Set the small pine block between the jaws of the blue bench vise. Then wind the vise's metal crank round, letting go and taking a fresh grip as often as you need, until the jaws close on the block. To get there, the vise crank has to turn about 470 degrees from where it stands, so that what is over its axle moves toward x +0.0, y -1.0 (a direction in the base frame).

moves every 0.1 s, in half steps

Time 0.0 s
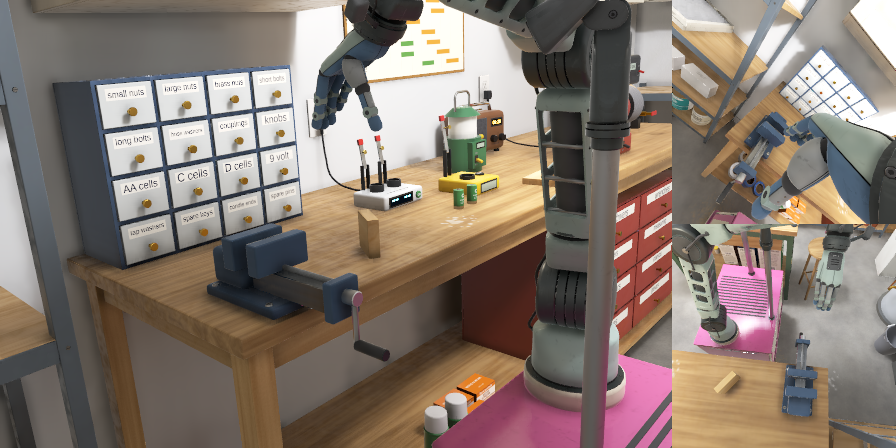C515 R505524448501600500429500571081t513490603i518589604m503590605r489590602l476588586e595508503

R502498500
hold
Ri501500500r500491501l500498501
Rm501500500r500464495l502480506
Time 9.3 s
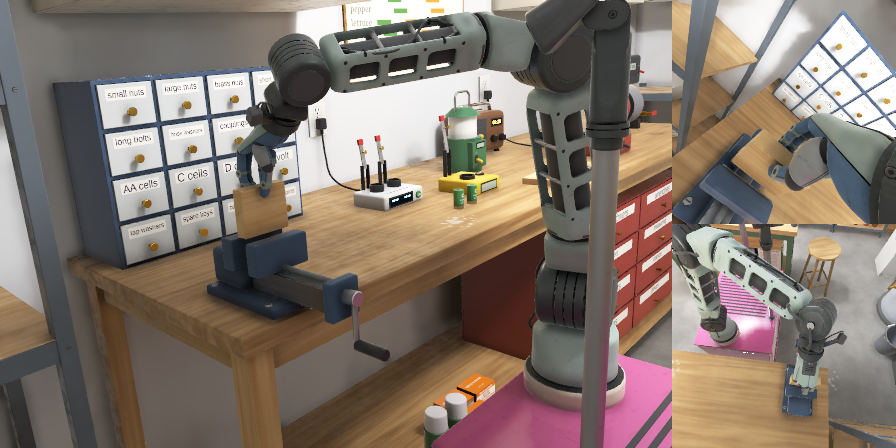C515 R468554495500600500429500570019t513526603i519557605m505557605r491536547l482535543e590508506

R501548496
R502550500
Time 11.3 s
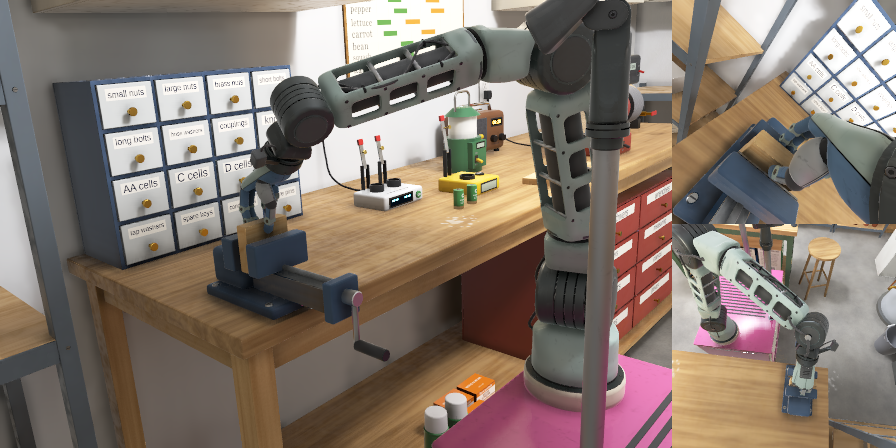C515 R468569494500600501428499570020t512525604i520557605m505558605r491536547l482535543e589509504

Rt500498500i500502500m500502500
Rt500497500i500503500m500503500
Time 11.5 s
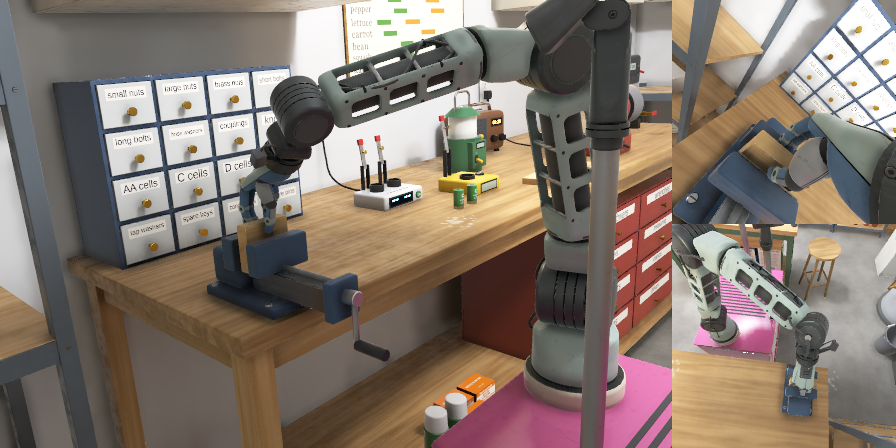C515 R468569494500600501428499570023t512524604i520559605m505559605r491536547l482535543e589509504

Rt500498500m500502500
Ri500501500
Rt500497500i500499500m500499500r500500501l500500502
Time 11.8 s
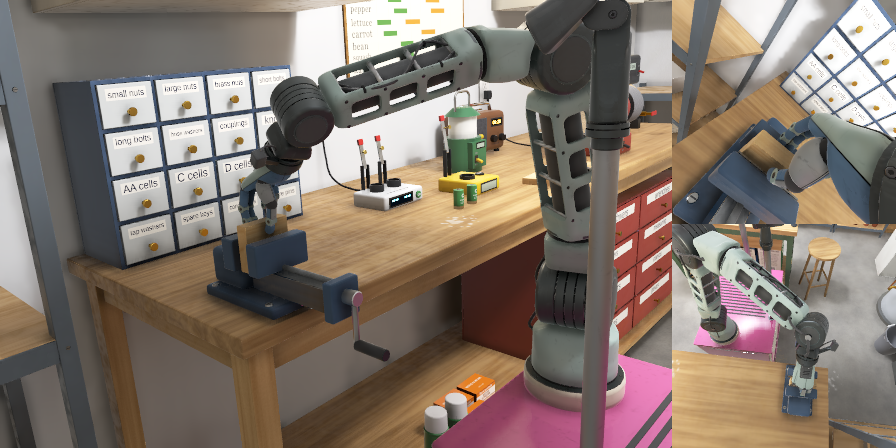C515 R468569494500600501428499570026t512522604i520561605m505561605r491536547l482535543e589509504

R502494500t500493500i500503500m500503500r500498505l500498504
R502480500r500499504l501497504
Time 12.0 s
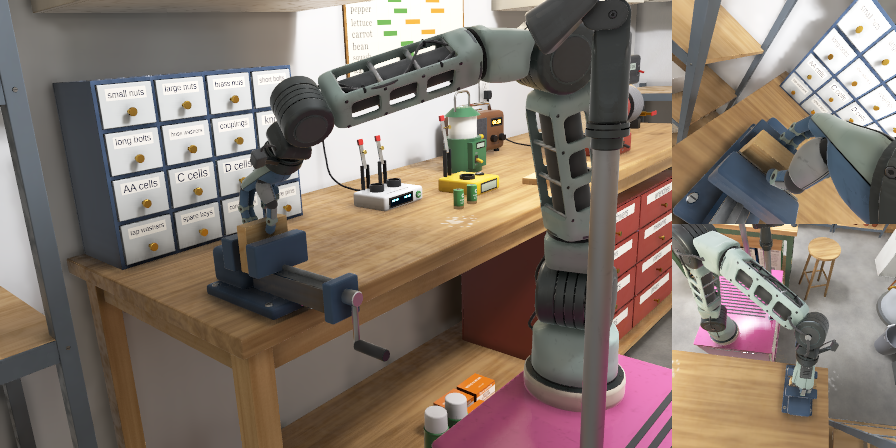C515 R468569494500600501428499570029t512520604i520561605m505561605r491535548l481535544e589509504

R503466495500498500500t500495501r500499506l501498504
R510456488504490499500l500500502
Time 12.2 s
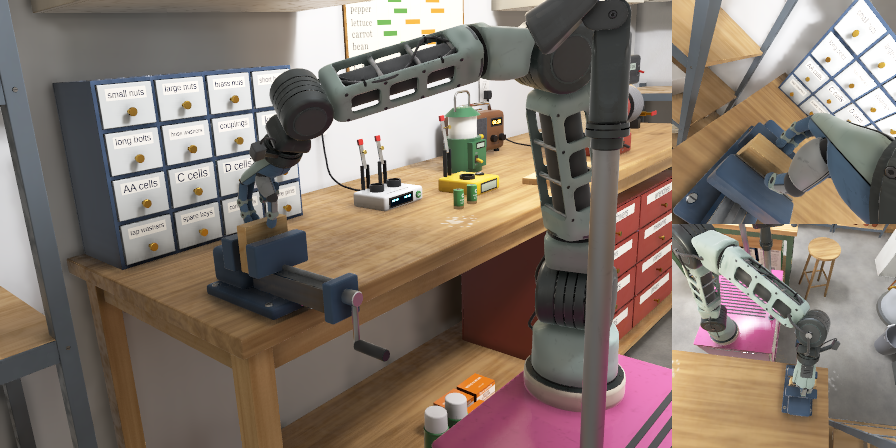C515 R468566494500600501428499569035t512516604i521563605m505563605r491535552l482533547e589509505

R521456476508480497500r500499504l500500502
R540470457511474494500i499500500r500500502
